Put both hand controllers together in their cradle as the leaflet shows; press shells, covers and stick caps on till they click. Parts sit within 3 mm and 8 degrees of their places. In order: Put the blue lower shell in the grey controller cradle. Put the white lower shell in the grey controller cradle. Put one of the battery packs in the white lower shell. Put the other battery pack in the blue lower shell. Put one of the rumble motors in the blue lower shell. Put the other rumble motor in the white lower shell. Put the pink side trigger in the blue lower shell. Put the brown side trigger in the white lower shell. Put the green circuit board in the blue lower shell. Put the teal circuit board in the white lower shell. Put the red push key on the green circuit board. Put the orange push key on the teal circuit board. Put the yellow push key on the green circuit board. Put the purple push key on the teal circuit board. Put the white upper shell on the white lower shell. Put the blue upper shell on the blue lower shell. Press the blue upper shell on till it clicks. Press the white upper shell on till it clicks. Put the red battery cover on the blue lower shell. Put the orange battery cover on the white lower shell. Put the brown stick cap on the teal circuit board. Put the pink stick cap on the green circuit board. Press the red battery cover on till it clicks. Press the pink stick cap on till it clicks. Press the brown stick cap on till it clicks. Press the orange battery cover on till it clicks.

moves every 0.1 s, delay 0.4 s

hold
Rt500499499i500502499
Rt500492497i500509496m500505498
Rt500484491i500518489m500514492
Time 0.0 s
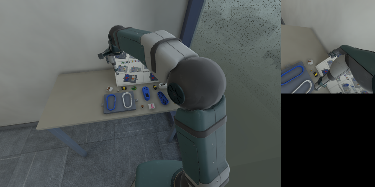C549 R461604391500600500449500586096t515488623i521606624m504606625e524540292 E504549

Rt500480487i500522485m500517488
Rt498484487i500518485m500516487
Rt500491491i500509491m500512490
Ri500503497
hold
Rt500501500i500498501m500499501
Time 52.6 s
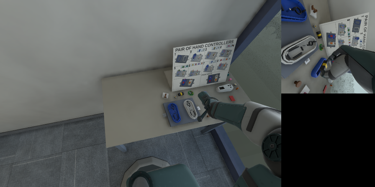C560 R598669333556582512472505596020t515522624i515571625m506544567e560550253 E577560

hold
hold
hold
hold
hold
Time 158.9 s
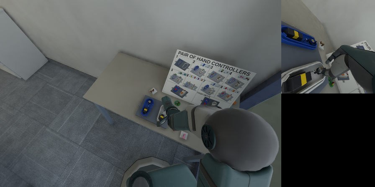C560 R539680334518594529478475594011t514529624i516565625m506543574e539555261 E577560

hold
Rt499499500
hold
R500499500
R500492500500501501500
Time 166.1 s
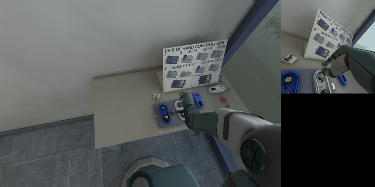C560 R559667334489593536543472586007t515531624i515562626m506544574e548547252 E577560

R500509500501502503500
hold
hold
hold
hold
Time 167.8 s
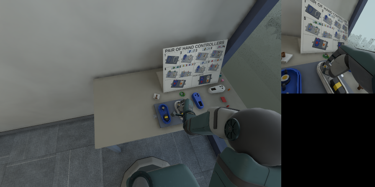C560 R562681334479588542558476578007t515532624i515562626m506544574e553558263 E577560

Rt500498501
R500502500
Rt500504501i501494500
R500503500t500504500
Rt499505500i501493500
Rt500503499i501495498m500500499
Rt499505498i501493497m500500497
hold
R500502500m500500497
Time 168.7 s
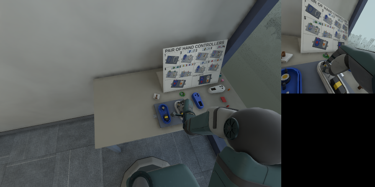C560 R562682334479588542558476578002t516535625i516560627m506544574e553559264 E577560

Rm500500497
hold
Rm500500497
hold
hold
hold
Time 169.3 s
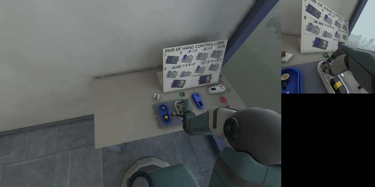C560 R561682334479588542558476578002t516535624i516560626m506544570e553559264 E577560

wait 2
R500500500
R500499500
R501498500t500504499i501494498m500500499
R501496500t500503499
R500496500i501495499
R500496500m500500501
R500495500t500505499
R500495500
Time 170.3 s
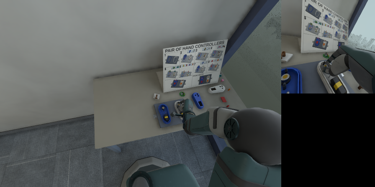C560 R562681334479588542558477578002t515535624i516559626m506544567e553559263 E577560

hold
hold
hold
R501501499
R502502499500501500500
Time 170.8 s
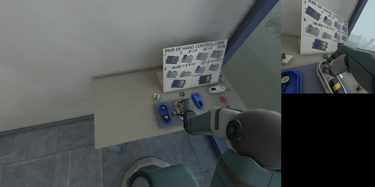C560 R562679334479588542558476578003t515534625i516559626m507544568e552557262 E577560

R502503499
R501503499
R500503500
R500503500t501505499
R500503500
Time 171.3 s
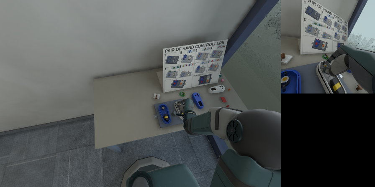C560 R562679334479588542559477578003t515534625i516559626m507544568e553557262 E577560

R500502500
R500501500500500500500
hold
hold
R501501499503505506500
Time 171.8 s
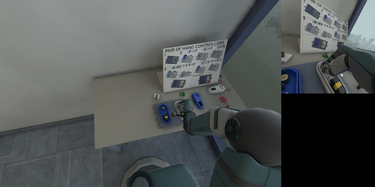C560 R562681334479588542559477577003t515534625i516559626m507544568e553558263 E577560

R503501498506510513500
R504501498505512515500
R503501499502511514500
R502500499500509513500
R502501499499508512500
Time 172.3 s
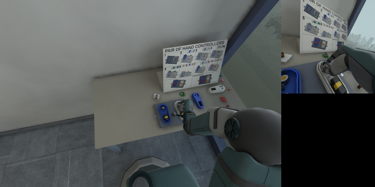C560 R562682334478587544562477575002t516534625i516559626m507544568e553559264 E577560

R502501500499507510500
R502501500499505507500
R502501500499504505500
R501502500499502503500
hold
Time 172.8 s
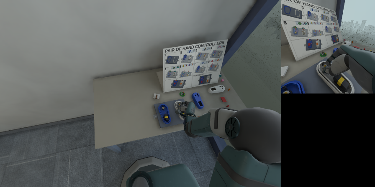C560 R563682334466578553579493561003t515534625i516559626m507544568e554560264 E577560

hold
R500501499500500500500
hold
Rt502506498i500495498
R500500500m500500499
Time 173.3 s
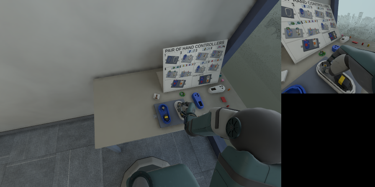C560 R563682334463575554583501556003t516534625i516559626m507544568e555560264 E577560

Rt501505499i500496499
Rt500501500i501498500m500500499
Rt499498500i500501500m500500501
Rt499496500i500503500m500500501
Rt500496500i500504500
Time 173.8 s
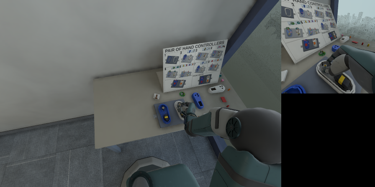C560 R563682334463575554583501556002t517535624i516559626m507544568e555560264 E577560

Rt500497500
hold
Ri499504500
Rt500498500
hold
Ri499505501
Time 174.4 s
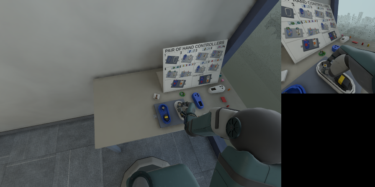C560 R563682334463575554583501556007t516531625i516561626m507544568e555560264 E577560

Rt500497501
Ri499505501
R500499500
R500492500i499506501
R500485500499500501500
R498487499492500502500t500497500
R495494499486499504500t499500500i500499500m500500501
R493498499483498504500t499502500i500496500m500499503
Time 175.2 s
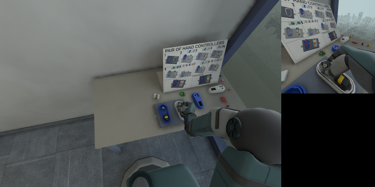C560 R563682334463575554583501556008t516530625i516563625m507544568e555559263 E577560

R494499499483498504500t499503499m500499504
R497500499489499503500i500497499
R499501500496500501500m500500502
R500505500m500500502
R500508499
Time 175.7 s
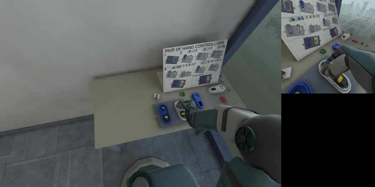C560 R561678333458583537581516556011t515529625i515565626m507543570e552552257 E577560

R500506499
hold
R499497499i499502501
R499491499500500500500i499503501
R499487499506500499500
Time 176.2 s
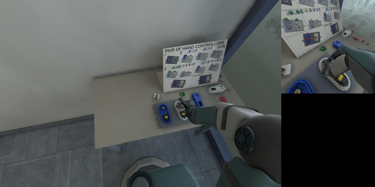C560 R560679333456584532581521555006t515531624i516561625m507543573e552552258 E577560

R499489498511500497500i500499500
R500494498508500498500i500499500
R500498500
hold
hold
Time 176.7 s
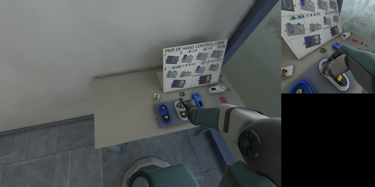C560 R560675332457583536581517556008t515531624i515564625m507543574e551550256 E577560

R503492498501501500500t500494500i500506500
R508485496503503500500t500484500i500516500
R520486490505507501500
R533491486507511501500t500491500i500509500
R541495483508513501500
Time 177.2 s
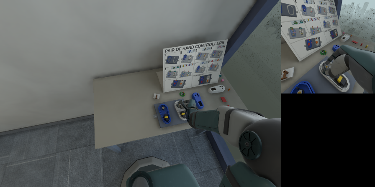C560 R560674332458582540581514557008t515531624i515563626m507543574e551550255 E577560

R544498481509514501500
R546500480509515501500
R547502480509515501500
R547504479510514500500
R546506480510514499500
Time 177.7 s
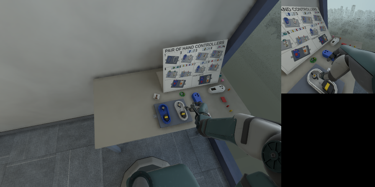C560 R578668325467574558591509541030t515515624i515578626m507543574e558547250 E577560

R540514483509512500500
R532521486508510500500
R519524491506506499500
R508522495504503499500
R502513498
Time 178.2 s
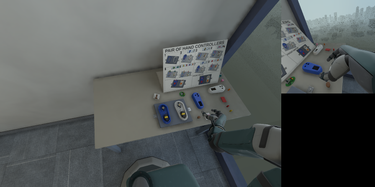C560 R600670317482563576598504520031t515515624i515578626m507543574e568552250 E577560

hold
hold
hold
R500500500
hold
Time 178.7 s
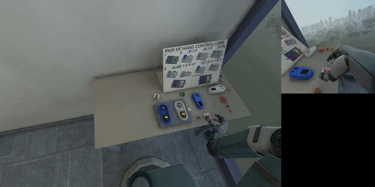C560 R607679314488557582599503512031t515515624i515578626m507543574e578564256 E577560

R500503500501500500500t500513500i500488500
R500510501
R500513501t500512500i500486500
R500510501t500509500i500493500
R499506500t500503500i500494499
R500503499t500503500
R500502500t500501499i501495499
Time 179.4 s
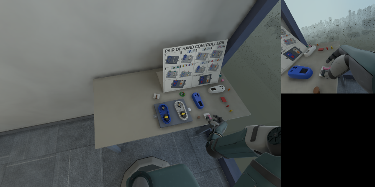C560 R607682314489556582599503512015t515526624i515568626m507543574e579566258 E577560

R500501500t500502499i500495499m500500498
Rt500501500i500499500m499500500
Rt500503500i500500499m500500499
Rt500503501i500498501m500500502
Rt500503500i500499501
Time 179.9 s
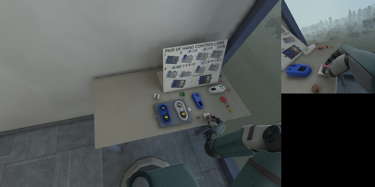C560 R607685314488556582599503512004t515532624i516559625m507543574e580569259 E577560

Rt500503500i500498501
Rt500504499i501497499m500500499
Rt499502500i500499500m500501500
Rt500502499i501496499m500500499
Rt500503499m500500497
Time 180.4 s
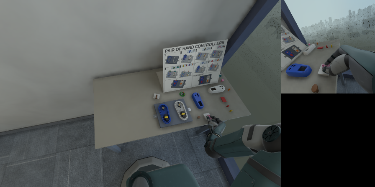C560 R607685314489556582599503512000t515536624i516557625m506543574e580569259 E577560

hold
Rm500500497
Ri500497499m500500497
Rt501503499
hold
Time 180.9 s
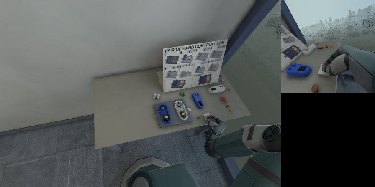C560 R607685314489556582599503512000t515537624i517555625m507543571e580569259 E577560

hold
R500499500496499499500
R501498501492497498500
R501498501489495497500
R501498502487494497500
R501497502486493496500
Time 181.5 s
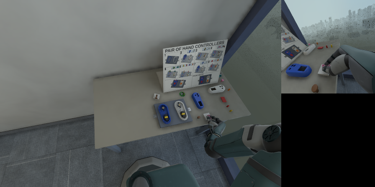C560 R607685314489556582599503512000t516537624i516555625m507543569e580569259 E577560

R501497503485491495500
R501498503484489494500
R501498503483486493500
R501497504482484491500
R501498504482482490500
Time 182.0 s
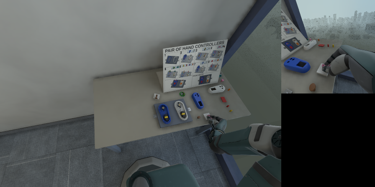C560 R607684315484574565597500523000t516537624i516555625m507543569e576561255 E577560

R501498505484481489500
R500499505486480489500
R500499504487480488500
R500499504489480488500
R499499503491482489500
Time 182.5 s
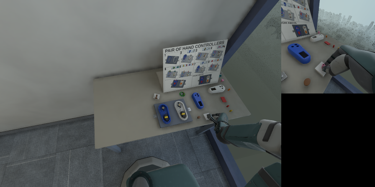C560 R608684315483591537588497547000t516537624i516555625m507543569e574556252 E577560

R499499502493485490500
R499500502495487492500
R499500502496489493500
R499500502497491494500
R499500501497493495500
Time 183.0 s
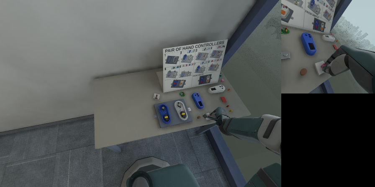C560 R608684316496599511564495576000t516537624i516555625m507543569e572555252 E577560

R499500500498496497500
hold
R500500500
hold
R500498500500500500500
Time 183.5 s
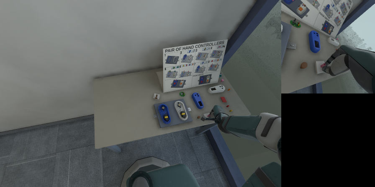C560 R608684317508600503547494588000t516537624i516555625m507543569e571555253 E577560

R500489500
R498478500
R490468500500497499500
R478465501500495499500
R462473503500492499500
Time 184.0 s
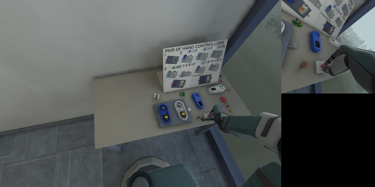C560 R608683317508600503546494588000t516537624i516555625m507543569e571555252 E577560

R449485504499488499500
R443493505499486499500
R441497505499486499500
R440499505500486500500
R439501506500486500500
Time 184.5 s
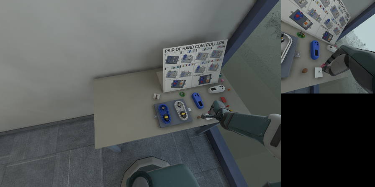C560 R599669318510599504539493592000t516537624i516555625m507543569e562545245 E577560

R439502506500485499500
R439504505500485499500
R442507504500486500500
R447510504500487500500
R464515503500491500500
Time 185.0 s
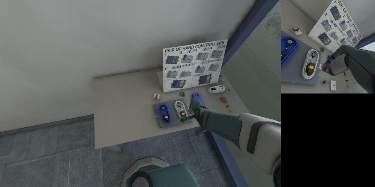C560 R569667320511599505514493599000t516537624i516555625m507543569e550541243 E577560

R481518502500495500500
R492513501
hold
hold
hold
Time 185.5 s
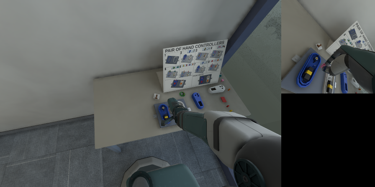C560 R542672322512599508490494599000t516537624i516555625m507543569e540544250 E577560

R500501500501505504500
R501502499502510508500
R501503498503512510500
R501503498503511509500
R501503498502509507500
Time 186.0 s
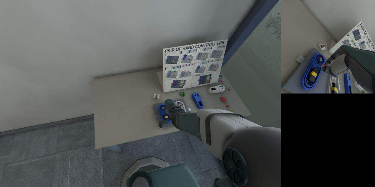C560 R540674322511599508489493599000t516537624i516555625m507543569e540545251 E577560

R501502499501506505500
R501502500
R501503500
R500503500
R500503500
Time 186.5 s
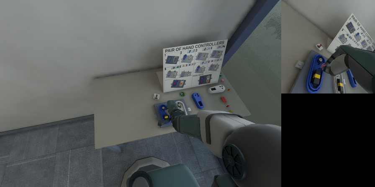C560 R540676321497599511510489599000t516537624i516555625m507543569e541546252 E577560

R500502500
hold
hold
R500503499
R500505499
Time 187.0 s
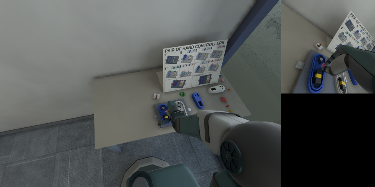C560 R540677322496599512511489599000t516537624i516555625m507543569e541547253 E577560

R500506500
R500507500
R500507500
hold
hold
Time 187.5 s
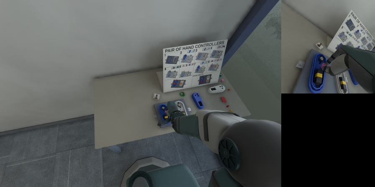C560 R540678322496599512511489599000t516538624i516555625m507543569e541548254 E577560

R500503501
R500498501
R501494500
R501491499
hold
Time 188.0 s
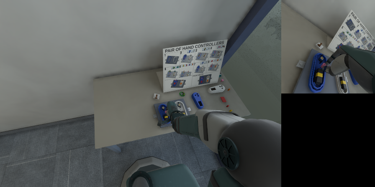C560 R540679322496599512511489599000t516538623i516556626m507543569e541548255 E577560

hold
R500500501
hold
hold
hold
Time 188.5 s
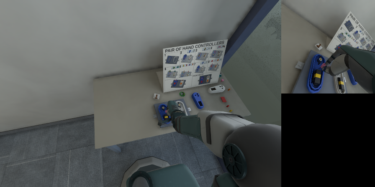C560 R540676321496599512511489599000t516537624i516555625m507543569e541546252 E577560

R500489500
R497479500
R484478502500496500500
R468482505500493500500
R455489509500490500500
R449495510500490501500
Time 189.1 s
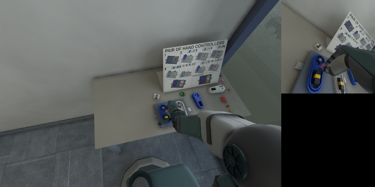C560 R540674322496599512511489599000t516537624i516555625m507543569e541545250 E577560

R456500507500497506500
R468502505501506512500
R474504504501510515500
R476507504500510515500
R481513503500511514500
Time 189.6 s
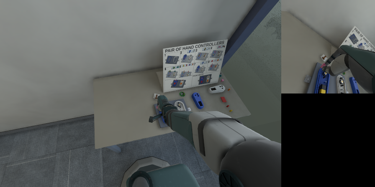C560 R523666325494599511498489599000t516537624i516555625m507543569e534542246 E577560

R486518501500511514500t499504499
R493520500500512514500
R498522500500512513500
R500522499500512512500
R501520499499511511500
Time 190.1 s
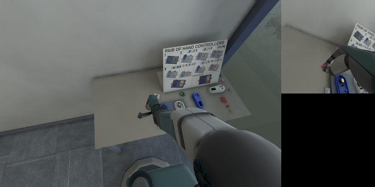C560 R509670327472595514516490598000t516537624i516555625m507543569e529546251 E577560

R501516499499508509500
R501512500500506506500
R501507500
hold
Rt501503499
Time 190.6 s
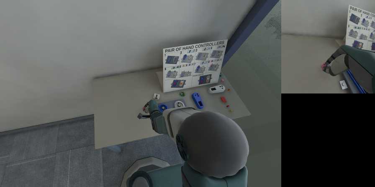C560 R506681328454586521539498592000t515538624i516555625m507543569e527554260 E577560

hold
hold
hold
R501503499
R501507499
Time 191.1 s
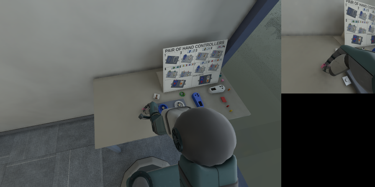C560 R506684328451584524543500590000t515538624i516555625m507543569e527557263 E577560

R500507500
R500506500
hold
hold
hold
